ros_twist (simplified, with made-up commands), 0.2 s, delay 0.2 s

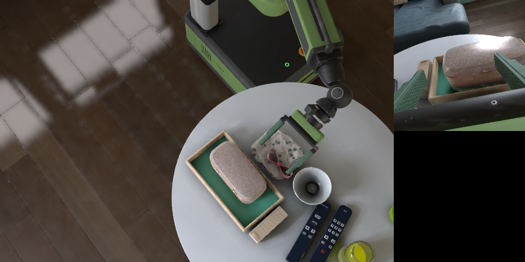R 535 -464 157, 2 -92 -39, -100 -2 0, 110. Camera 744 -854 1616, -28 17 -95, 63 78 -5

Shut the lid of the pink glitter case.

finished: true
